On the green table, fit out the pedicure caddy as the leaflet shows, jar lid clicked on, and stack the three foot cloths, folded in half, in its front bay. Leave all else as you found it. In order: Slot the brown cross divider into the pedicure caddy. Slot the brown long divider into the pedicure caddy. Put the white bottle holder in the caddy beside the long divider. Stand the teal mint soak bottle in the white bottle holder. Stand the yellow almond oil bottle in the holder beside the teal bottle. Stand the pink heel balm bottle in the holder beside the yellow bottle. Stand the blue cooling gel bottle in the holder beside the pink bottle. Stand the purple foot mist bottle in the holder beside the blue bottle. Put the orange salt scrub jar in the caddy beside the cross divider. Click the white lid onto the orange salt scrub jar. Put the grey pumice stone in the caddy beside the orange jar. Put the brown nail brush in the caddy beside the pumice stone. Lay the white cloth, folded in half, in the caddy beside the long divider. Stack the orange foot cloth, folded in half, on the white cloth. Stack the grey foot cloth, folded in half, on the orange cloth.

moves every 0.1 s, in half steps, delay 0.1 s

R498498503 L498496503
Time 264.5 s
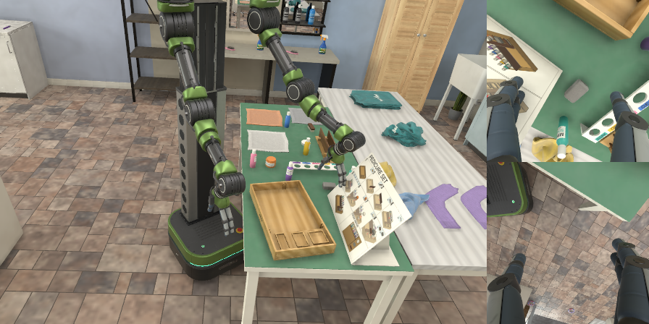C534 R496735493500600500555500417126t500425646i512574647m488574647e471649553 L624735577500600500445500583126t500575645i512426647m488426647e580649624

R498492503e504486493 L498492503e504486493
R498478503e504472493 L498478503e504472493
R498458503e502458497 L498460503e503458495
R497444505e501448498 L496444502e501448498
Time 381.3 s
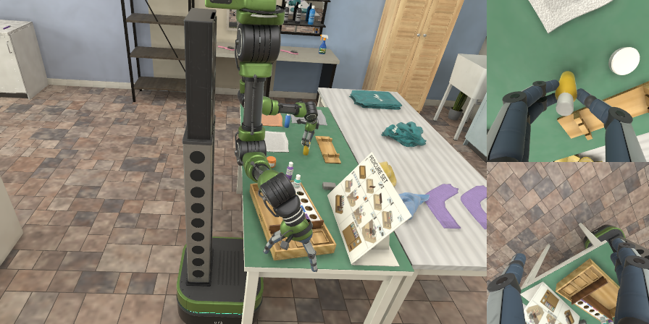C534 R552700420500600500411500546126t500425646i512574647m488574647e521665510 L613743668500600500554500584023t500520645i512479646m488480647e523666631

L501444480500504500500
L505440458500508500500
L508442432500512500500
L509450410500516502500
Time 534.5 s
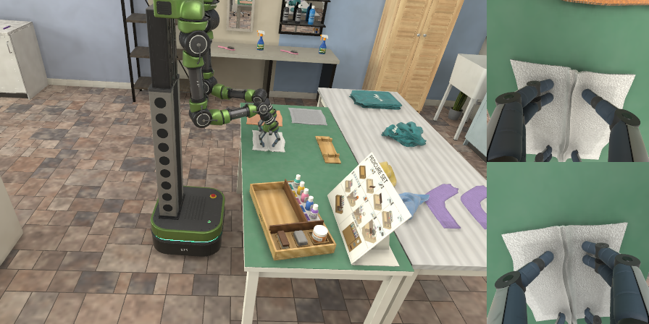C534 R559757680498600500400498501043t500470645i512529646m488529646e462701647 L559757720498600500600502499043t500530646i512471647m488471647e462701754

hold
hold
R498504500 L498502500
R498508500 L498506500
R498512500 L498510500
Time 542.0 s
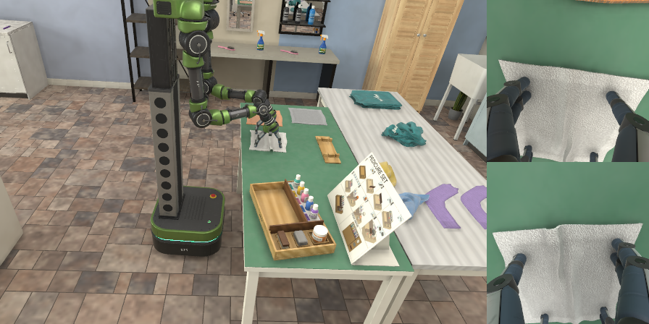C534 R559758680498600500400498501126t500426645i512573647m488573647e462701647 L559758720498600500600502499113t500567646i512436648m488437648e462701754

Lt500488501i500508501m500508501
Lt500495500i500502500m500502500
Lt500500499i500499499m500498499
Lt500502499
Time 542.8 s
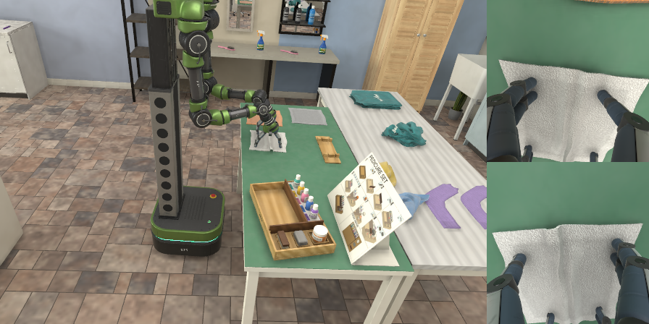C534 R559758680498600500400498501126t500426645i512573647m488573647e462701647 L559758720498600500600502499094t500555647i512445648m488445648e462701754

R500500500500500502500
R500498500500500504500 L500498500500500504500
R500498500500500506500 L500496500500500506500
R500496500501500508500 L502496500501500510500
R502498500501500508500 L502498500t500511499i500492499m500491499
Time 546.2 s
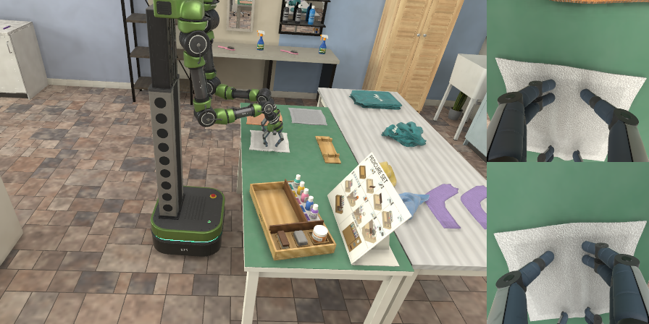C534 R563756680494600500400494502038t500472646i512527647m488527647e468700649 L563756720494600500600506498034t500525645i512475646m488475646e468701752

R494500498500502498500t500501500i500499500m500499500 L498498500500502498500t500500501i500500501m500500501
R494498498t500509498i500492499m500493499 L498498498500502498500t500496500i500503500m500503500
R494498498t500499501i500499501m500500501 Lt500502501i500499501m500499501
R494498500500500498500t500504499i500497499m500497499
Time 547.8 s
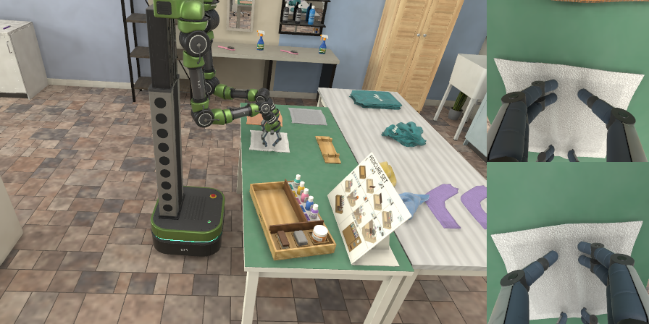C534 R561756680497600500400497503029t500476645i512523647m488523647e465700648 L563756720497600500600503496030t500524645i512477647m488477647e466701752

L498500500
R496500500 L498502500
R498502500
R498504500 L498504500
hold
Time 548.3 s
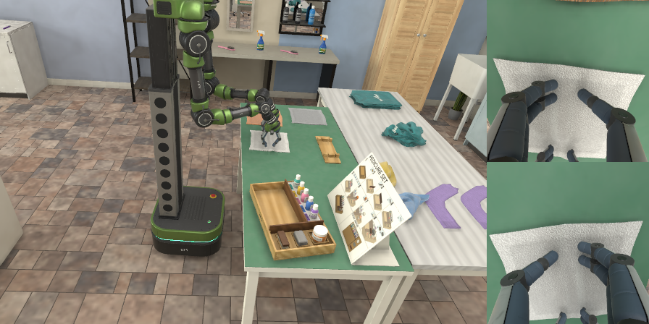C534 R561756680497600500400497503029t500476645i512523647m488523647e465700648 L563756720497600500600503496030t500524645i512477647m488477647e466701752

R498502498500502498500
L498500498
hold
hold
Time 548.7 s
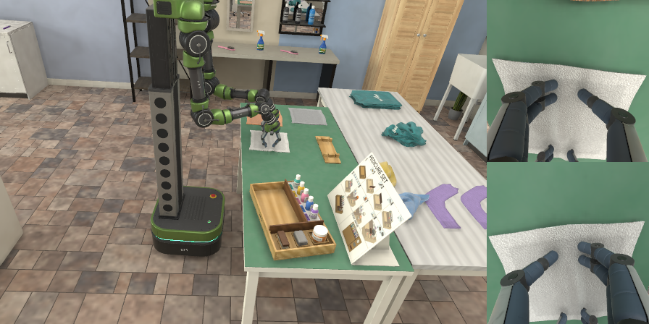C534 R561757680498600500400498504029t500476645i512523647m488523647e464701648 L563757720497600500600503496030t500524645i512477647m488477647e466701752

L498500500
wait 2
R498502500 L498502500
R498506500 L498506500500500502500
R498510500 L498510500
R498512500 L500510500500500504500
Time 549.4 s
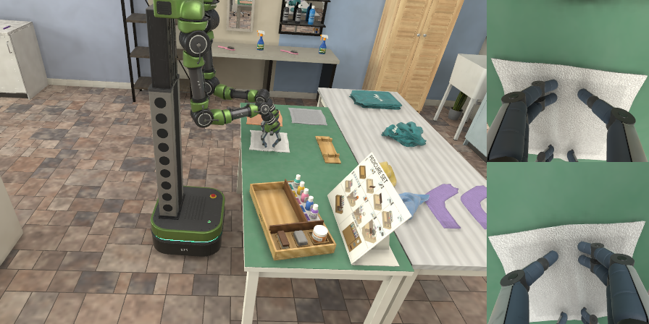C534 R561757680498600500400498504029t500476645i512523647m488523647e464701648 L562757719497600500600503496030t500524645i512477647m488477647e466701752

L500508500
hold
L498502500
hold
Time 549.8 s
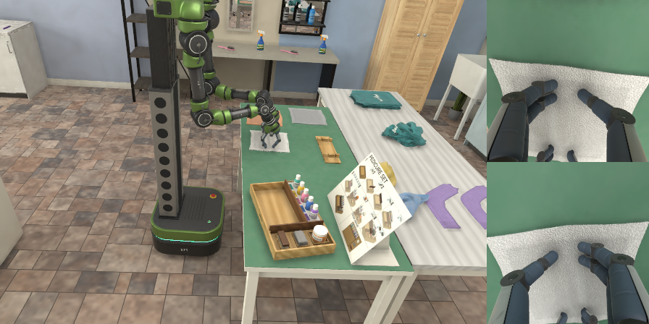C534 R561759680498600500400498504029t500476645i512523647m488523647e464700648 L563759719495600500600505496030t500523645i512477647m488477647e467701752

Rt500499501 Lt500501501
hold
Rt500504501i500495500m500494500 Lt500496501i500506500m500505500
Rt500505500 Lt500495500
Rt500506500i500495500 Lm500506500
Rt500507499i500494499m500494499 Li500506500m500506500
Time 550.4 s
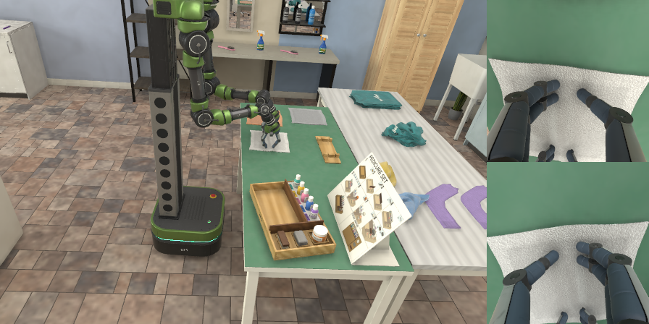C534 R561759680498600500400498504025t500478646i512520647m488520647e464701648 L563758719496600500600504496025t500522646i512481647m488480647e467701752

Rt500504499i500494499m500493499 Lt500499500i500506500m500506500
R496502500t500501500i500494500 Li500506500m500506500
Ri500495500m500494500 Li500507499m500506499
Ri500496500m500495500 Li500507499m500506499
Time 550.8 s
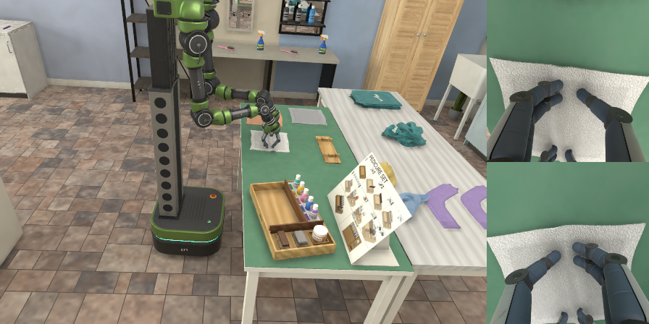C534 R561759680498600500400498504017t500481646i512515647m488514647e464701648 L563758719496600500600504497019t500522646i512485648m488486647e467701752

R498502500i500495500m500494500 Li500507499m500506499
Rt500500499i500495500m500493499 Li500506499m500505500
Ri500495500m500493499 Li500506500m500504500
Ri500494500m500493499 Li500505500m500504500
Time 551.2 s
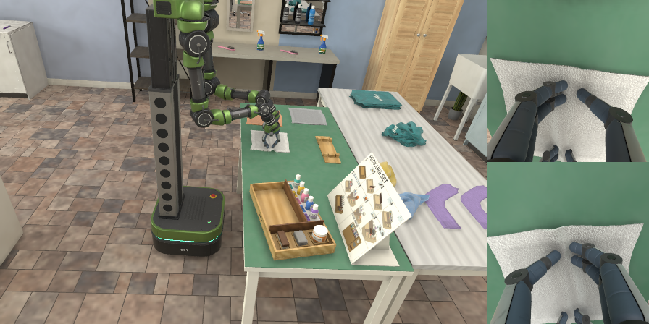C534 R561759680498600500400498504013t500480646i512510647m488511647e464701648 L563758719496600500600504497013t500522646i512492647m488492646e467701752

Ri500494499m500493499 Li500505500m500505500
Ri500493499m500498499 Li500506499m500505500
Ri500493499m500498499 Lt500498499i500506499m500505500
Ri500494500 Lt500494498i500504498m500502499
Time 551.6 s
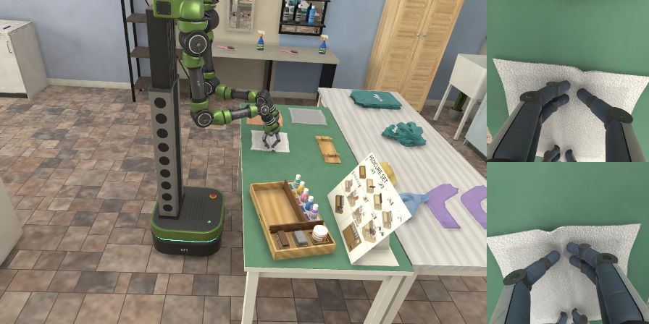C534 R561759680498600500400498504011t500480645i512506647m488509648e464701648 L563758719496600500600504497009t500522646i512496647m488496647e467701752

Rt500503499i500497498m500494498 Lt500485495i500509495m500508496
Rt500512496i500491495m500488495 Lt500479491i500514492m500513492
Rt500519492i500486491m500482492 Lt500479491i500515492m500514492
Rt500519492i500486493m500483492
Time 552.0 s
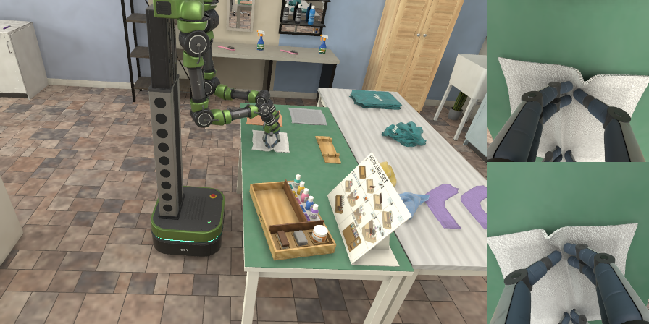C534 R561759680498600500400498504005t500482645i512502646m488506646e464701648 L562759719495600500600505497000t500517644i512499646m488500645e467701752

Ri500487493 Lt500482492m500512494
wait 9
R498490498 L498490500
R498478498 L498478500
R498466500 L498466500
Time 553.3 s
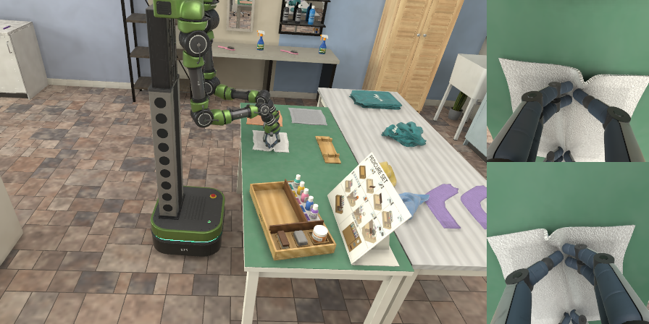C534 R561759680498600500400498504000t500485643i512500645m488502645e464701648 L562759719495600500600505497000t500516644i512499645m488500645e467701752

R498456500 L498458500
R498450500 L498450500
R498446500 L498446500
R500442500 L498442500
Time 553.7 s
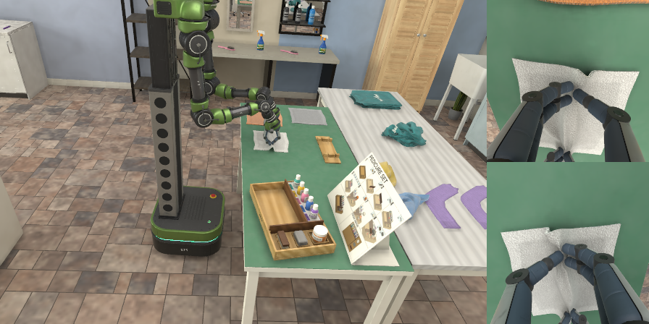C534 R561753680498600500400498504000t500485643i512500645m488501645e464701648 L562753719495600500600505496000t500516644i512500645m488500645e467701752

R500438500 L500438500
R498436500t500516493 L500436500
R498434500 L498434500
R498434500 L498432500
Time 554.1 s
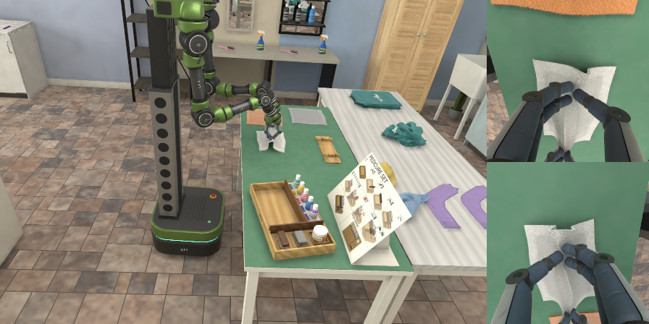C534 R561743680498600500400498504000t500485643i512500645m488501645e465700648 L563743719495600500600505496000t500516644i512500645m488500645e468701751

R498432500 L498432500
R498434498 L498434500
R498434498 L498436500
R498438498t500516493 L498438500
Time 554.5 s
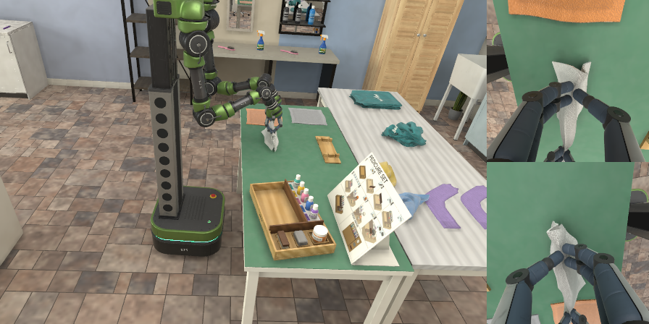C534 R561733680498600500400498504000t500485643i512500645m488501645e467700649 L562733719495600500600505496000t500516644i512500645m488500645e470700751

R498440500 L498440500
R498444500 L498444500
R498448500 L498448500
R498454500 L498454500
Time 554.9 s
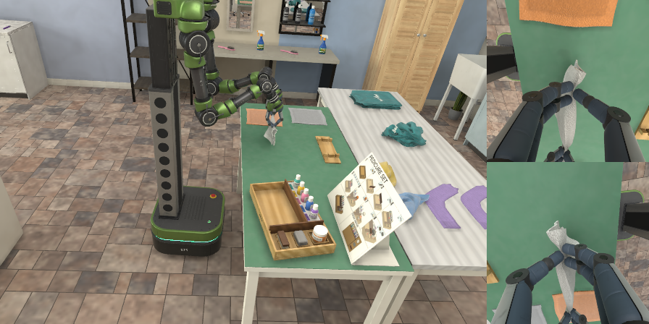C534 R561723680498600500400498504000t500485643i512500645m488501645e470700650 L562723719495600500600505496000t500516644i512500645m488500645e473700749

R498460500 L498460500
R498472500 L498472500
hold
hold
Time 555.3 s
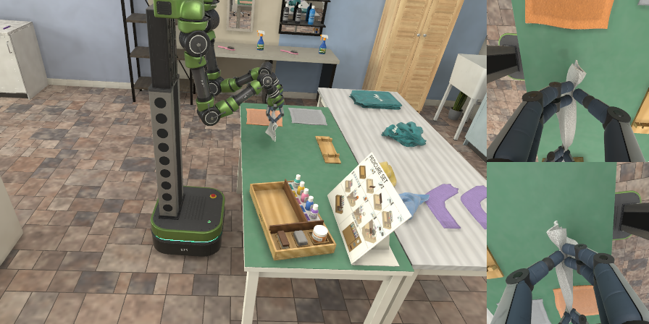C534 R561717680498600500400498504000t500485643i512500645m488501645e473699651 L563717719495600500600505496000t500516644i512500645m488500645e476699748

hold
hold
hold
hold
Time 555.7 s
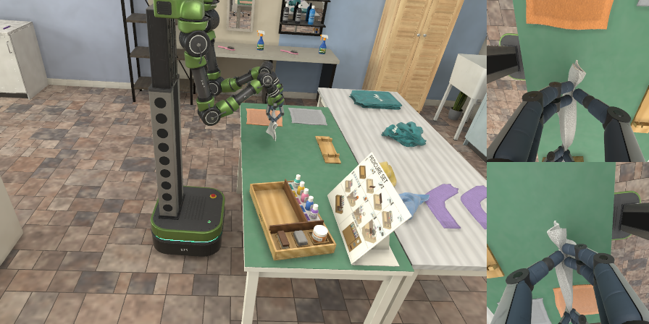C534 R561716680498600500400498504000t500485643i512500645m488501645e473699651 L563716719495600500600505496000t500516644i512500645m488500645e476699748

hold
hold
hold
hold
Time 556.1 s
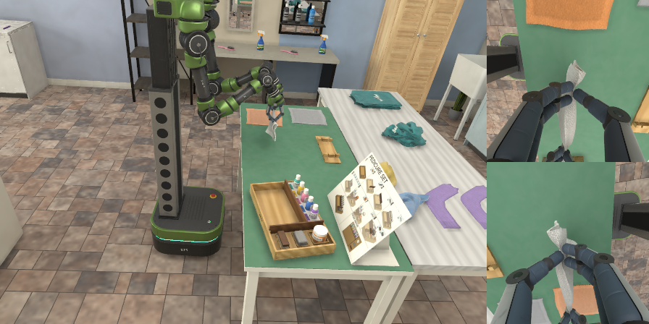C534 R561716680498600500400498504000t500485643i512500645m488501645e473699651 L563716719495600500600505496000t500516644i512500645m488500645e476699748

hold
hold
hold
hold
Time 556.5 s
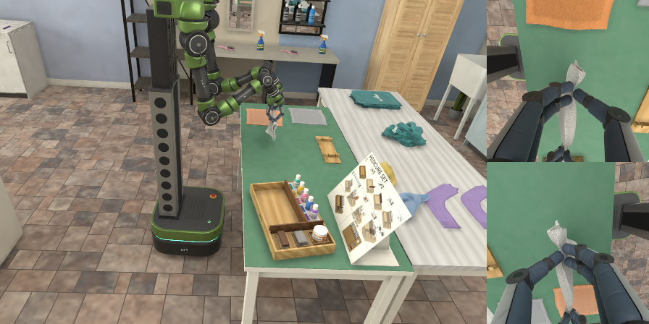C534 R561716680498600500400498504000t500485643i512500645m488501645e473699651 L563716719495600500600505496000t500516644i512500645m488500645e476699748

hold
hold
hold
hold
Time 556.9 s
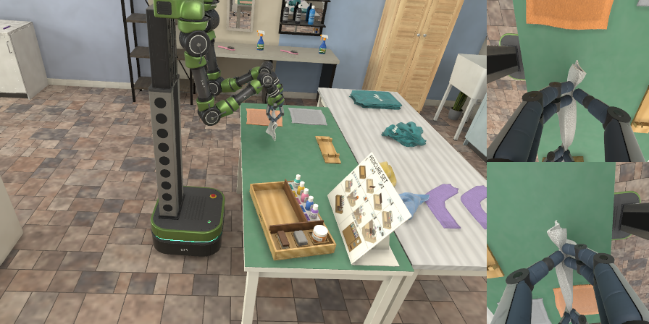C534 R561716680498600500400498504000t500485643i512500645m488501645e473699651 L563716719495600500600505496000t500516644i512500645m488500645e476699748

B499496501
B499490502
L496498498 B499483503
B498477504
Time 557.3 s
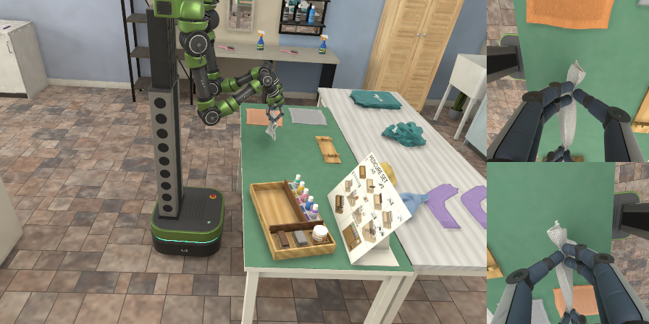C534 R560716679498600499400498504000t500485643i512500645m488501645e473699650 L562716719495600500600505497000t500516644i512500645m488500645e476699746

B497471505
B497466506
B497461507
B497456508
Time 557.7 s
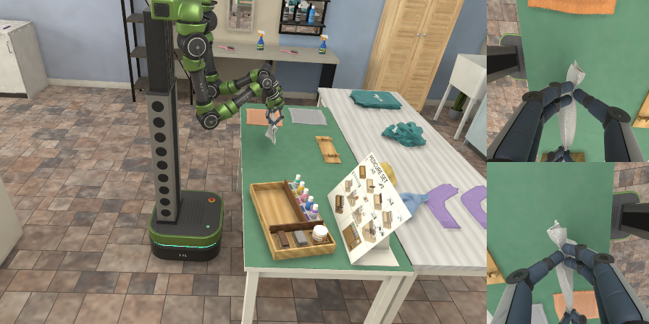C534 R559716668498600500400498502000t500485643i512500645m488501645e472699638 L560716708495600500600505498000t500516644i512500645m488500645e474699735

B497451509
B496446509
B496442510
L498498496 B496439511
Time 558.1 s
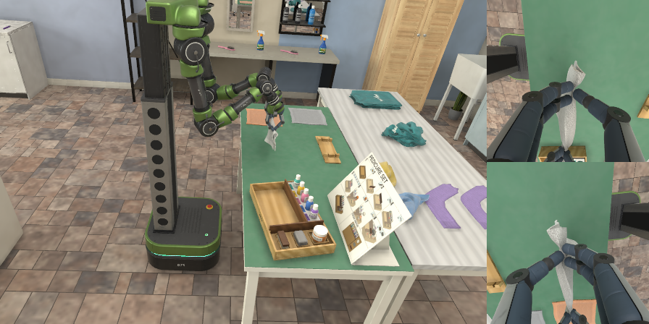C534 R558716651498600499400498500000t500485643i512500645m488501645e472699619 L558716691495600500600505501000t500516644i512500645m488500645e471699715

B495436511
B495434512
B495432512
B495430513
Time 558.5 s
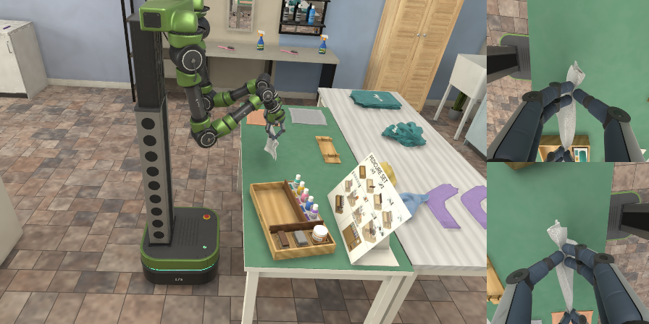C534 R557716628498600499400498496000t500486643i512500645m488501645e472699593 L556716667495600500600505504000t500516644i512500645m488500645e468699689

B495428513
B495427513
B495427512
B495427513
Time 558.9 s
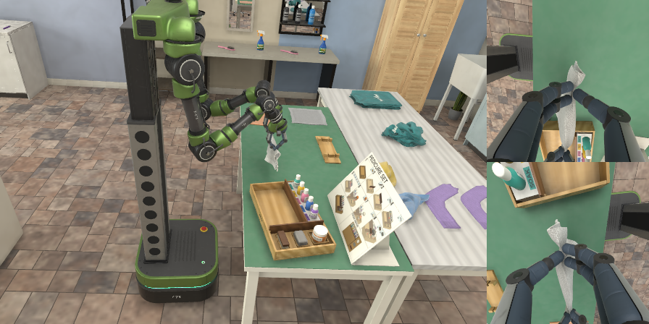C534 R557716602498600499400498493000t500486643i512500645m488501645e473699563 L554716641495600500600505508000t500516644i512500645m488500645e465699660

B495428513
B495429513
B495431512
B495434512
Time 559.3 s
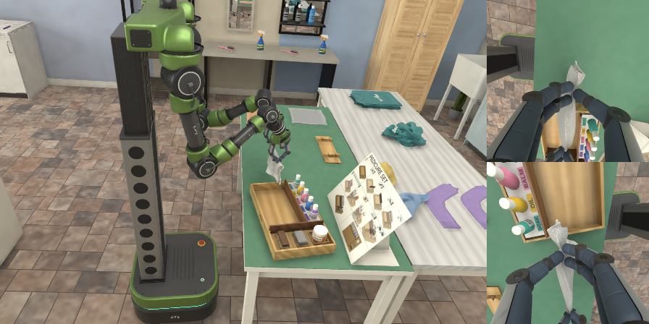C534 R558716575498600499401498489000t500486643i512500645m488501645e475699534 L553716614495600500599505512000t500516644i512500645m488500645e464699630

B495437511
B496440510
B496443510
B496447510
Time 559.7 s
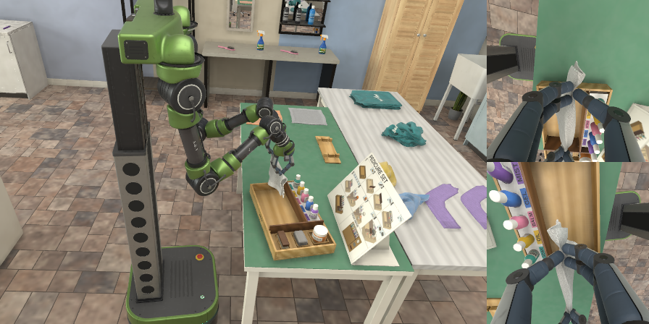C534 R559716551498600499401498485000t500486643i512500645m488501645e478699507 L553716591495600499599505515000t500516644i512500645m488500645e464699603

B496451509
B497456508
B497461507
B497467506
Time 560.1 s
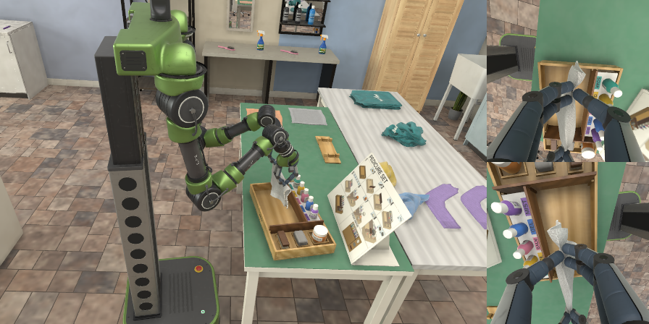C534 R561716533498600499402498483000t500486643i512500645m488501644e481699487 L554716572495600499598505518000t500516644i512500645m488500645e464699582

B498472505
B499478504
B499483503
B499490502
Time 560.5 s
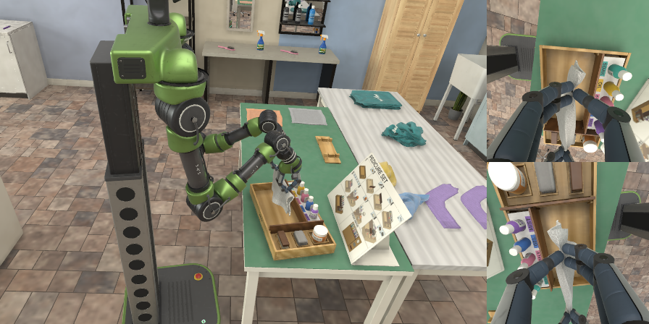C534 R562716523498600499402498481000t500486643i512500645m488501644e483699476 L555716562495600499598505519000t500516644i512500645m488500645e464699570

B499495501
hold
hold
hold
